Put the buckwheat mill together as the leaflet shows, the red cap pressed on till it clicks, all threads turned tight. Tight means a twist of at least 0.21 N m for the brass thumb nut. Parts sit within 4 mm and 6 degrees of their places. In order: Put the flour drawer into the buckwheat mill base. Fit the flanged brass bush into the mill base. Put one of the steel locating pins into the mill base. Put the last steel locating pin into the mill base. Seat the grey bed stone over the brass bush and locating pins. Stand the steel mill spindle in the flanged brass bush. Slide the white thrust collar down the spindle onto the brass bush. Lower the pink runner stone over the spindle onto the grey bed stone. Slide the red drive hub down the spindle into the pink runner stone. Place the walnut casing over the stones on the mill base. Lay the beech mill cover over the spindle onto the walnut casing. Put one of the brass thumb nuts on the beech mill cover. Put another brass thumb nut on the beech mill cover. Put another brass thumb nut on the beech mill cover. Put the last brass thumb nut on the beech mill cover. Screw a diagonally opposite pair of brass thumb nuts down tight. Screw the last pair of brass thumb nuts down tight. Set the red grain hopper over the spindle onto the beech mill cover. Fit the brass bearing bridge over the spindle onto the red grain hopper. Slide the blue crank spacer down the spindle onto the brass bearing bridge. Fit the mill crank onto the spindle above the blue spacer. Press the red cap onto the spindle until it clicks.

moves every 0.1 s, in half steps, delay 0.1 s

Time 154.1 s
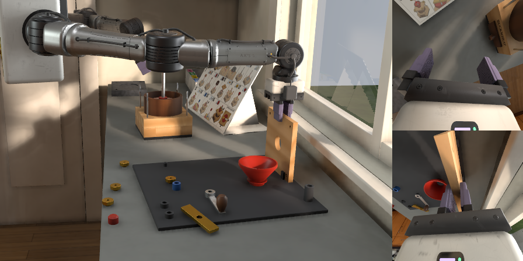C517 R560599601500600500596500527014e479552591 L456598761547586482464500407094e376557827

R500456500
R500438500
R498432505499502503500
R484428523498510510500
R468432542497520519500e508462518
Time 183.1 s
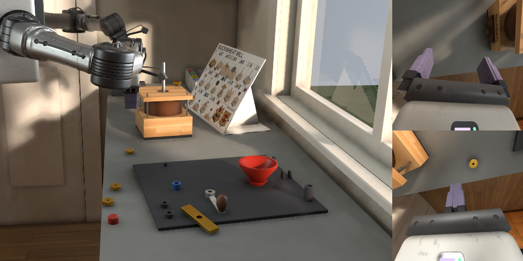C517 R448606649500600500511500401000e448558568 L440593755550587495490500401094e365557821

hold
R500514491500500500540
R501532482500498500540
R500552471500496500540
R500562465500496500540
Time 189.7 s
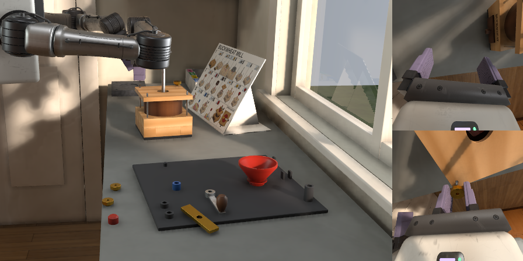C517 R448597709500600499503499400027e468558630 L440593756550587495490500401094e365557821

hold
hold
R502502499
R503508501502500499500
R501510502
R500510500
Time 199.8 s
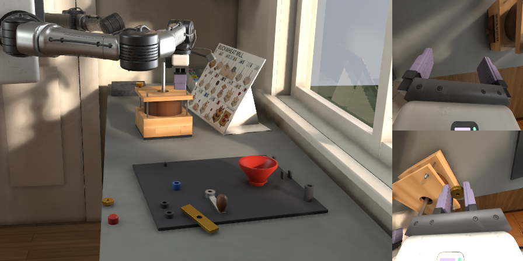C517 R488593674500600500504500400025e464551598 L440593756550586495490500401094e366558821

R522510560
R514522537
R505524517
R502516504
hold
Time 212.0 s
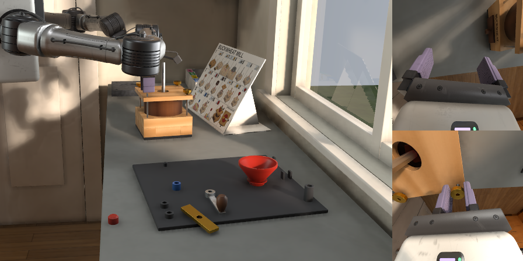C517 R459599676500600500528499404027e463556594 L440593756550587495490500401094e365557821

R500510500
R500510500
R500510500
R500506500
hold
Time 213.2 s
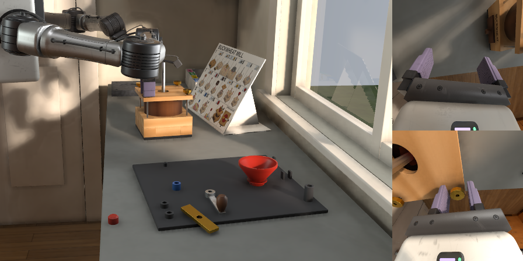C517 R459601676500600499528499404039e463557594 L440593756550587495490500401094e365557821

R498490501 L508496492501500502460
R498472501e503480501 L521488482501498506460
R501462502e503476503 L541484464502496514460
R502466499500498500500e502480504 L562488448501494522500
R502478499500492500505 L575496436501494526460
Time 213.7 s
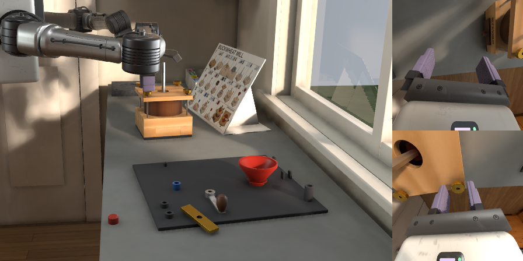C517 R459595676500600499529499404039e463553594 L448590749541591497493500400079e379555815

R501494497500484500500 L577502431501494528464
R500504500500476500500 L578504428501494528500
R500508500500472500500 L579506430501494528500e600484405
R500506500500472500500 L578508433501494528500
R499504498501476502500 L573508437501494526500
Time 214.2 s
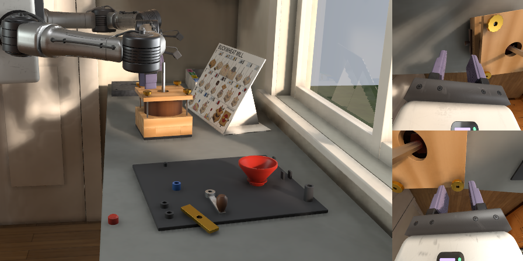C517 R459595676500600499548499412044e463554594 L468592730516599500498500400043e407552792

R497502499501480502500 L564512443501494522500
R498504501500486500500 L553514452501494517500
R498504501500470500500 L537516466501496513500
R500502500500438500500e499496498 L524518481500498509500
R500500500500412500500 L513514490
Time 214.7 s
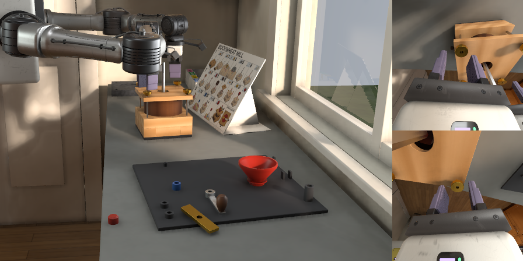C517 R459596676500600500572500431044e463554594 L481595719500600500502500400043e418553772

R500500500500402500500
R500502500500400500500 L502504499
R500500500500400500500e501492502 L500500500
R500500500500402500500
R500498500500402500500
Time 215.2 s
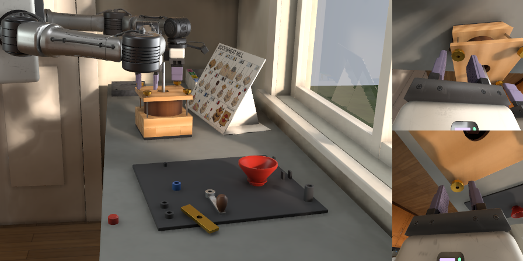C517 R459596676500600500600500505044e463553594 L481596718500600500502500400043e419554771

R500498500500424500500
R500500500500460500500
hold
hold
hold
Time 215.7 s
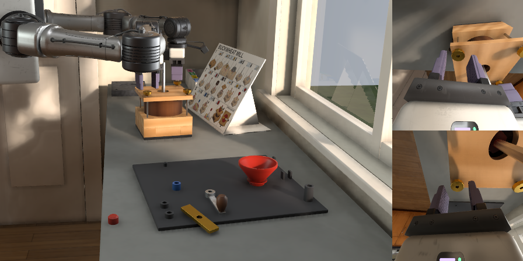C517 R459596676500600500588500548044e463553594 L481596718500600500502500400043e419554771

R498510501 L500510500
R499520503 L502518499
R498524501 L502522499
R500524500 L502522499
R500520500 L500518500
R500514500 L500514500
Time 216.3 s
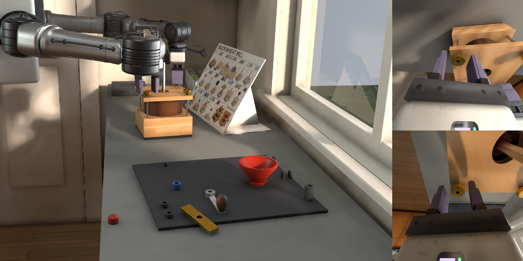C517 R458601676500600500588500547044e463556594 L482601718500600500502500400043e419557770

R500506500
hold
hold
R500500500500500500460 L500500500501500502460
R500500500500500500460 L500500500501500502460
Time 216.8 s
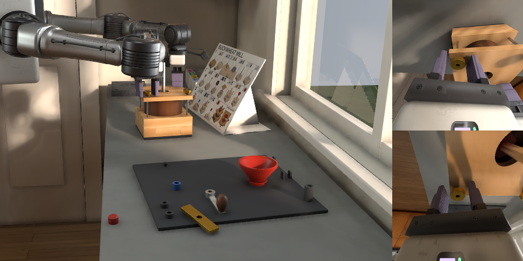C517 R458602676500600500588500547044e463556594 L482602718500600500502500400043e419557770

R500500500500500500460 L500500500500500500460
hold
R501500502500500500465 L500500500500500500464
hold
hold
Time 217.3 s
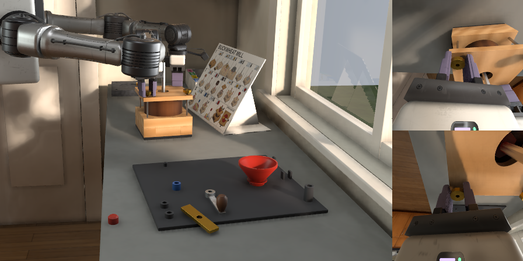C517 R458602676500600500588500547025e463556594 L482602718500600500502500400026e419557770

hold
R500500500500524500500 L500500500500524500500
R500500500500566500500 L500500500500564500500e500494500
R500500500500596500500 L500500500500596500500
R500500500500604500500 L500500500500606500500
R500500500500606500500e500502500 L500500500500608500500e499494503
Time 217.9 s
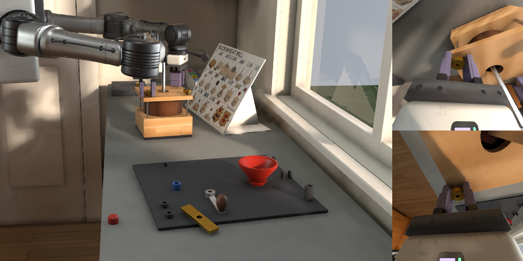C517 R458602676500600500600500499025e463557594 L482602718500600500454500411026e419557770

R500500500500608500500 L500500500500608500500
R500500500500608500500 L500500500500606500500
R498500501500608500500 L500500500500606500500
R498500501500608500500e500502500 L500500500500608500500e502494499
R498500501500606500500 L500500500500608500500
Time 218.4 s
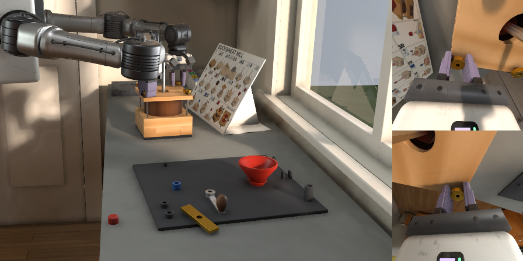C517 R459602676500600500555500416025e463558594 L482602718500600500401500488026e419555770

R498500501500606500500 L500500500500608500500
R498500501500608500500 L498500501500608500500e499492503
R498500501500608500500 L498500501500608500500
R499500503499608498500 L498500501501606502500
R499498503499608498500e502500504 L498500501501606502500
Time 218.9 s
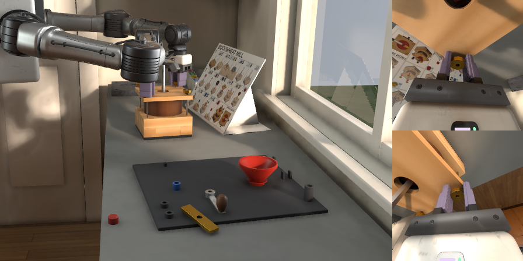C517 R459602676500600500461500408025e462560594 L482602718500600500436500577026e419554770

R499498503500606500500 L498500501500608500500
R499498503500584500511 L498500501500584500510
R499498503500542500500 L498500501501542502500
hold
hold
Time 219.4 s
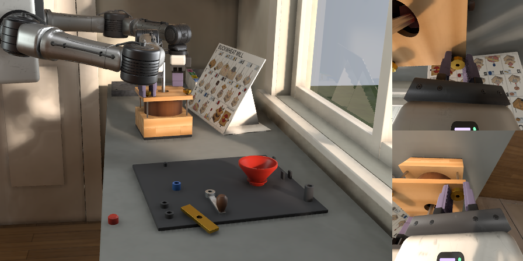C517 R458602676500600500412500453025e462561594 L482602718500600500497500600027e419554770

hold
R500500500
R501502497500476500500 L500498500500476500500e502492499
R500502500500436500500 L500498500500436500500
R500500500500406500500 L500500500500404500500
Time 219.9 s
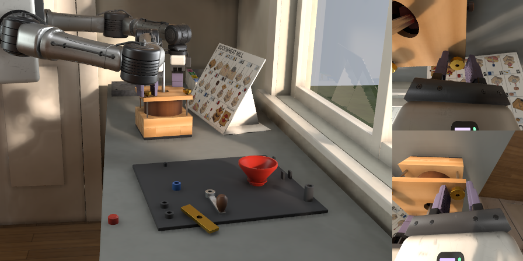C517 R458602676500600500418500442036e462560594 L482602718499600500485500599036e419554770

R500500500500394500500 L500502500500394500500
R500500500500392500500 L500500500502394499500e500500500
R500500500500392500500e502488499 L500500500502392499500
R500500500500392500500 L500500500500392500500
R502498499500392500500 L500500500500392500500
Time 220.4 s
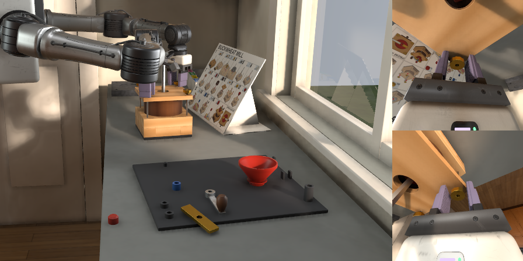C517 R458602676500600500501500400036e463559594 L482602718500600500410500544036e419555770

R500500500500392500500 L500500500500392500500e500502500
R500500500500394500500 L500500500500394500500
R500500500500394500500 L500500500500394500500
R500500500500394500500e500490500 L500500500500392500500e502502499
R500500500498392501500 L499500498500392500500
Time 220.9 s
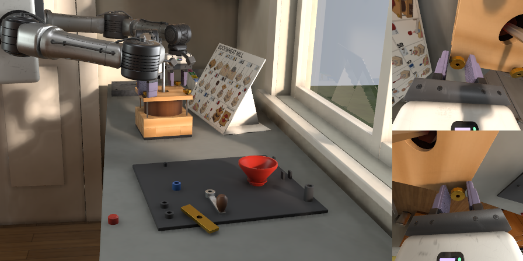C517 R458602676500600500584500445036e463557594 L482602718500600500413500450036e419556770

R500498500498392501500 L500500500500394500500
R500500500500392500500 L500500500500394500500
R500500500500392500500 L500500500500392500500e500502500
R500500500500416500500 L500500500500416500500
R500500500500458500500 L500500500500458500500
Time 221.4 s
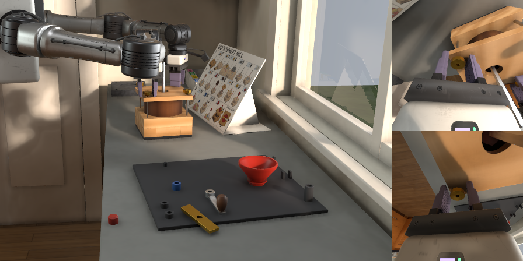C517 R458602676500600500592500538036e463556594 L482602718500600500492500400036e419557770

hold
L500500500
R500500500500502500464 L500500500500500500463
hold
hold
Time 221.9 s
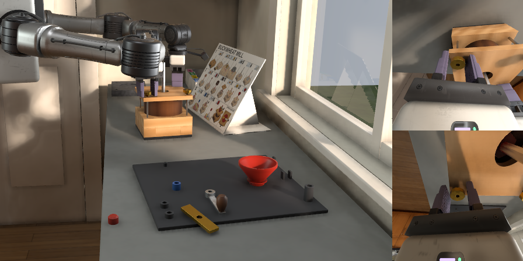C517 R458602676500600500588500547036e463556594 L482602718500600500503500400036e419557770

hold
hold
hold
hold
hold
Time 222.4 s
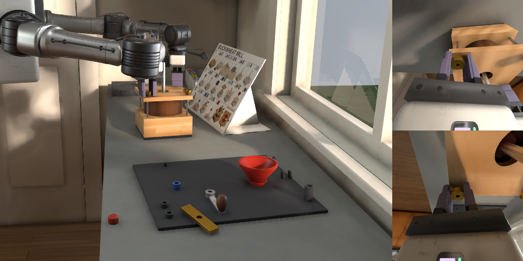C517 R458602676500600500588500547025e463556594 L482602718500600500503500400026e419557770

R500500500500522500500 L501500502500524500500
R500500500500564500500e500500500 L501500502500566500500
R500500500500596500500 L500500500500596500500
R500500500500606500500 L500500500500606500500
R500500500500606500500e500502500 L500498500500606500500e502490499
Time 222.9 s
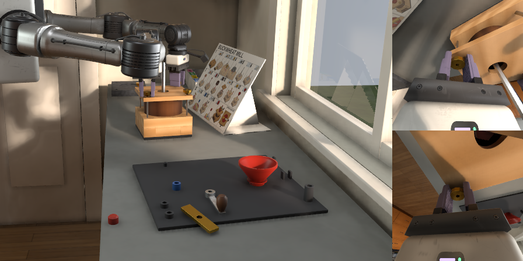C517 R458602676500600500599500489025e463557594 L482602718500600500446500416026e419557770

R500500500500608500500 L500498500500606500500
R500500500500608500500 L500498500500608500500
R500500500500608500500 L500498500500608500500
R498500501500608500500e500502500 L500498500500608500500e502490499
R498500501500608500500 L499498498500608500500
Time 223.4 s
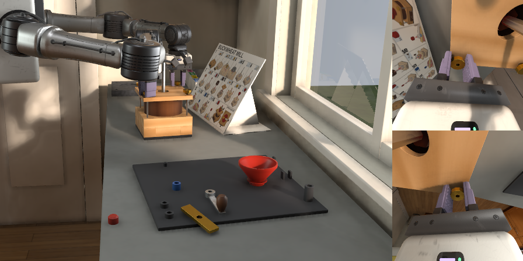C517 R459602676500600500546500411025e463558594 L482602718500600500400500499026e419555770

R498500501500606500500 L499498498500608500500
R498500501500606500500 L499498498500608500500
R498500501500608500500 L497498499500608500500
R499500503499608498500e501502502 L497498499500606500500e501490502
R499500503499608498500 L497498499500606500500
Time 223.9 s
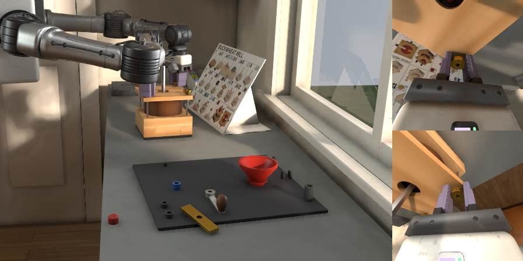C517 R459602676500600500452500412025e462560594 L482602718500600500443500582026e419554770

R499500503500606500500 L497498499500608500500
R499500503500584500500 L497498499500586500500
R499498503500542500500 L497498499500542500500
hold
L498498501501502502500
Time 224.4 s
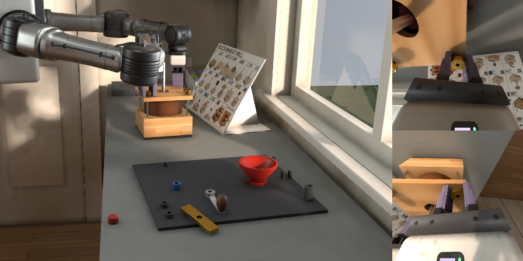C517 R458602676500600500412500453025e462561594 L482602718500600500497500600026e419554770

R499498503500500500500
hold
L496498502500498500500
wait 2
R499498503500498500511 L498498501500500500510
hold
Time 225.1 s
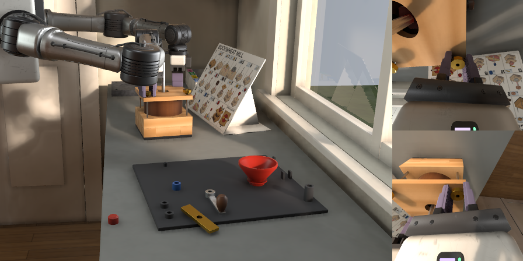C517 R458602676500600500412500453025e462561594 L482602718500600500498500600026e419554770

hold
hold
R500500500
hold
R502500499500476500500 L500500500500476500500
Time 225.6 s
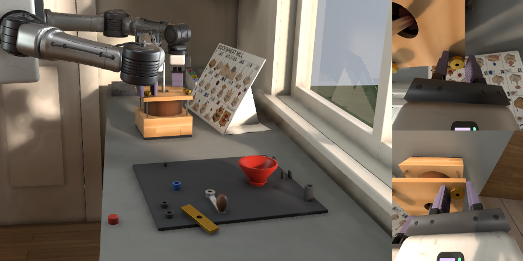C517 R458602676500600500412500453036e462561594 L482602718500600500498500600036e419554770

R500500500500436500500e502490499 L500500500500434500500e499498498
R500500500500404500500 L500500500500404500500
R500500500500394500500 L500500500500394500500
R500502500500392500500 L500502500500392500500e500500500
R500500500500394500500 L500500500500392500500
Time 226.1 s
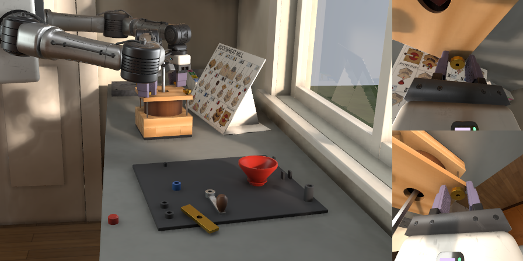C517 R458602676500600500472500404036e462560594 L482602718500600500427500568036e419554770

R500498500500394500500e501490497 L500498500500394500500
R500498500500392500500 L500500500500394500500
R500500500500392500500 L500500500500392500500
R500502500498394501500 L500500500500392500500e498504501
R500500500500392500500 L500500500500392500500
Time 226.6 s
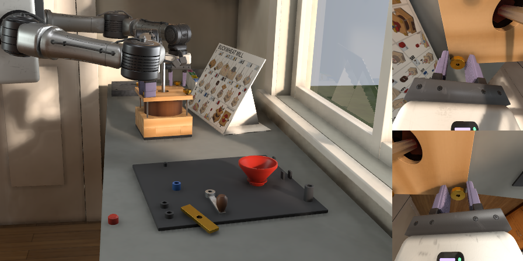C517 R458602676500600500564500423036e463558594 L482602718500600500403500477036e419555770

R500500500500392500500 L500500500500394500500
R500500500500392500500e502490499 L499502498500392500500e501502497
R500500500500394500500 L500500500500392500500
R500498500500394500500 L500498500500394500500
R500500500498394501500 L498500501500394500500
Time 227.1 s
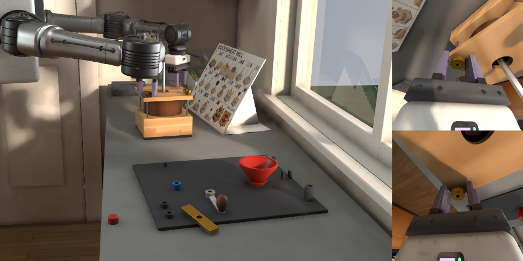C517 R458602676500600500599500511036e463556594 L482602718500600500465500406036e419556770

R500500500500416500500 L498502501500416500500e502500499
R500500500500458500500 L501500502500458500500
R500500500500488500500
R500500500 L500500500
R500500500500500500464 L499500498500500500463
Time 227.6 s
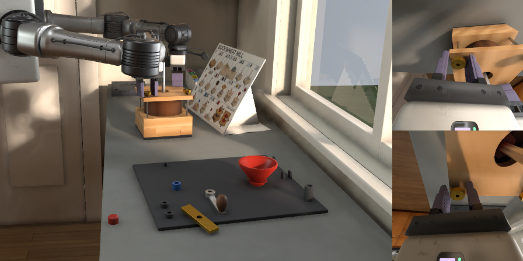C517 R458602676500600500588500548036e463556594 L482602718500600500502500400036e419556770

hold
hold
hold
hold
hold
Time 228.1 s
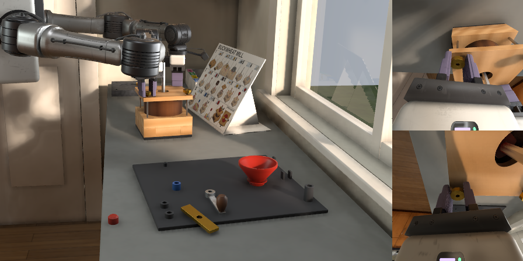C517 R458602676500600500588500548025e463556594 L482602718500600500503500400026e419556770

R500500500500524500500 L500500500500524500500
R500500500500566500500e500500500 L500500500500566500500
R500500500500596500500 L500500500500596500500
R500500500500606500500 L500500500500606500500
R500500500500608500500 L500500500500608500500
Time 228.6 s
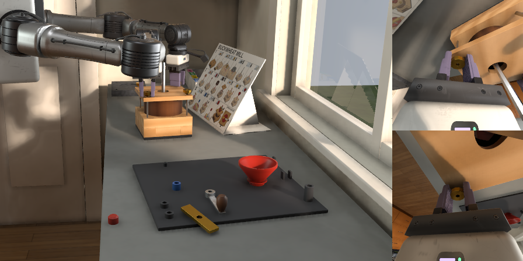C517 R458602676500600500599500489025e463557594 L482602718500600500446500416026e419556770

R500500500500608500500e500500500 L500500500500606500500e502494499
R500500500500608500500 L500500500500606500500
R500500500500606500500 L500500500500608500500
R498500501500606500500 L500500500500608500500e502494499
R498500501500608500500 L500500500500608500500
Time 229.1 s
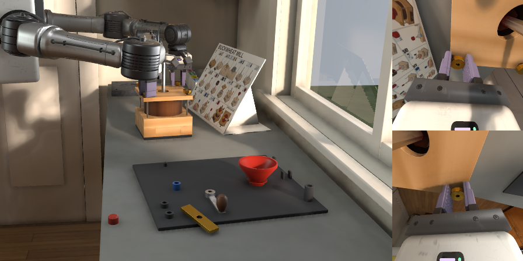C517 R459602676500600500547500412025e463558594 L482602718500600500400500498026e419555770

R498500501500608500500 L500500500500608500500
R498500501500606500500e500500500 L499500498500606500500
R498500501500606500500 L497500499501606502500
R498500501500608500500 L497500499501608502500e503492497
R499500503500608500500 L498500501500608500500
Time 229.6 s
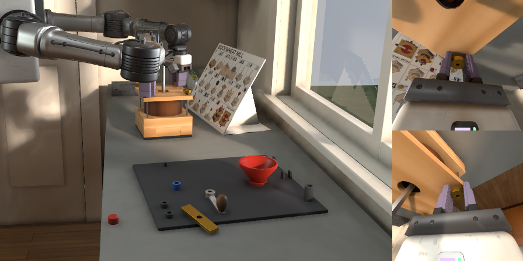C517 R459602676500600500452500412025e462560594 L482602718500600500443500582026e419554770

R499500503500608500500 L498500501500608500500
R499500503500584500511 L498500501501584502510
R499500503500542500500 L498500501501542502500
hold
hold
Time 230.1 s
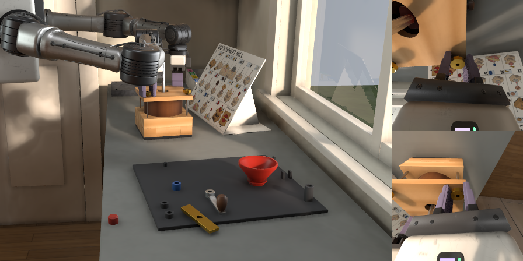C517 R459602675500600500412500453025e462561594 L482602718500600500498500600032e419554770

L498498501500500500500
hold
R500498500498476501500 L500500500500476500500e502494499
R499498498500434500500e501492502 L502500499500434500500
R500500500500404500500 L500500500500404500500
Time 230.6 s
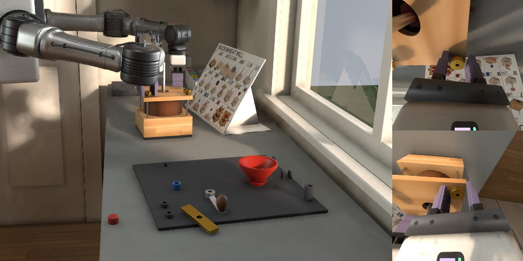C517 R458602676500600500424500435036e462561594 L482602718500600500476500597036e419553770

R502500499500394500500 L500500500500394500500
R500502500500394500500 L500502500500392500500
R500500500500394500500e502488499 L500500500500392500500e500500500
R500500500500392500500 L500500500500394500500
R502498499500392500500 L501498502500394500500
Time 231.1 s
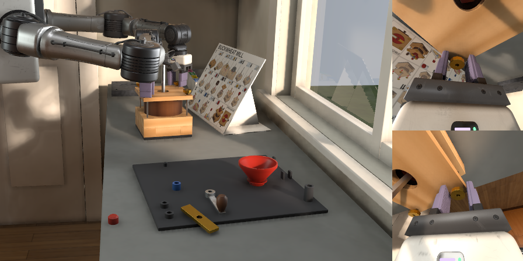C517 R458602676500600500511500401036e463559594 L482602718500600500406500535036e419554770

R500500500500392500500 L500500500500392500500
R500500500500394500500 L500502500500392500500e500500500
R498500501500394500500 L499500498500394500500
R500500500500392500500 L500498500500394500500
R500500500500392500500e501490497 L500502500501392502500
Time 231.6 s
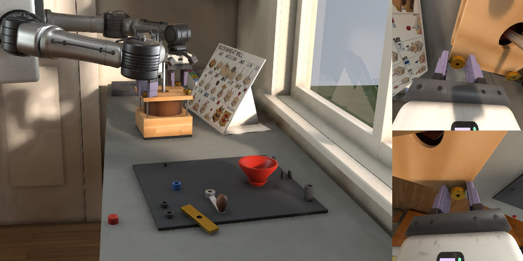C517 R458602676500600500589500454036e463558594 L482602718500600500419500442036e419556770

R500500500500392500500 L500502500500392500500
R500500500500394500500 L500500500500392500500e500502500
R500500500498394501500 L500500500500394500500
R500500500500416500500 L501500502500416500500
R500500500500458500500 L500500500500458500500
